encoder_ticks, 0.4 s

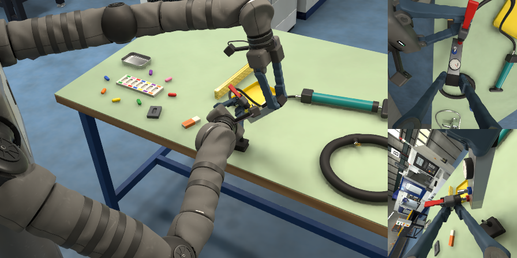R joints 43 25 -58 93 -144 26 -134, 663 57 131, 62 74 -26, 40 -59 -70, 11. L joints 88 -5 -78 32 -126 96 -51, 726 -52 197, 16 -22 -96, 85 53 2, 31. Camera 164 -892 915, 28 73 -63, 91 -41 -8
2532,2336,1393,3101,407,2345,524,11,3054,1985,1166,2409,615,3142,1465,31

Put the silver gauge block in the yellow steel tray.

2535,2339,1387,3093,423,2333,519,0,3056,1984,1165,2407,615,3145,1464,0
